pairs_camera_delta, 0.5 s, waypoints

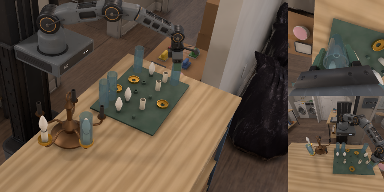R 176 -163 1972, 5 77 64, -5 64 -77, 52. Base. Camera 1259, 9 -76 -64

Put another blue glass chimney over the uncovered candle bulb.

position x=-13 y=-55 z=-72 rotation rx=-0.2 ry=+1.2 rz=+1.0 grip=-5 | base forward=+0 left=+0 turn_left=+0.0
